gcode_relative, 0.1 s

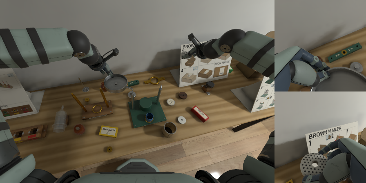R 656 -269 305, 42 43 -80, 71 -71 -1, 36, tips 13 5 104, 13 71 105, 5 38 53, -8 36 47. L 535 131 270, -6 -40 -91, -84 -48 27, 0, tips 13 -32 104, 20 -40 105, 5 -42 105, -8 -37 47. Base. Head 0 54. Camera 129 0 692, 58 0 -81, 0 -100 0

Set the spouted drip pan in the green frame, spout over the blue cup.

T1 G91 G1 X0.0 Y0.0 Z0.0 A0.0 B0.0 C0.0 S20.9
T2 G91 G1 X-2.6 Y-11.1 Z-0.3 A0.1 B-0.1 C-1.5 S0.0
